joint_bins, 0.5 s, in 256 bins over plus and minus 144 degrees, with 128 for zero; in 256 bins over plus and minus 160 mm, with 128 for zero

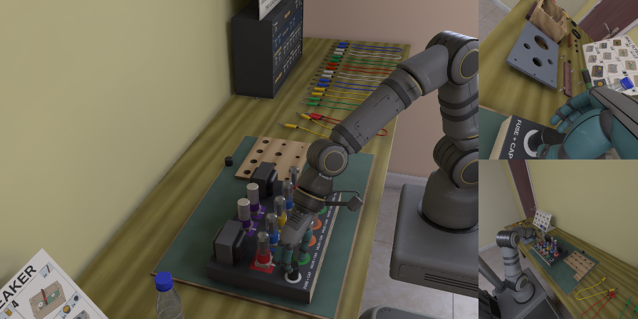R joints -26 11 19 111 19 25 -35, 356 349 97, 0 -2 -100, 44 90 -2, 27, tips 13 20 104, 18 59 105, 3 59 105. Torso joints 460. Base. Camera 194 988 781, 32 -77 -55, -94 -35 -5

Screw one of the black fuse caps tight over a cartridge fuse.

134 149 138 103 120 163 90 84 128 128 128 128 128 128 128 128 128 128 128 128 128
